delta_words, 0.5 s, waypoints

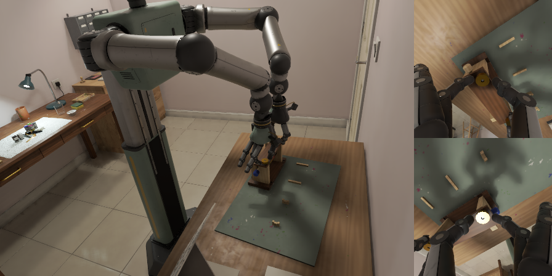R 128 626 856, 1 100 0, -87 1 -50, 32, tips 0 -26 145, 23 99 132, 0 24 146, -23 97 134. L 210 626 986, 0 100 0, 41 0 -91, 33, tips 0 26 145, 23 -98 133, 0 -24 146, -23 -99 132. Base. Camera 762, -7 51 86, 99 15 0

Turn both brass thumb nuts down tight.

R right 1 near 1 ccw 63 open 1t500501500i500503497m500500500r500505496 L left 1 down 1 away 1 ccw 63 open 1t500500501i500496496m500500500r500498498 B500500500
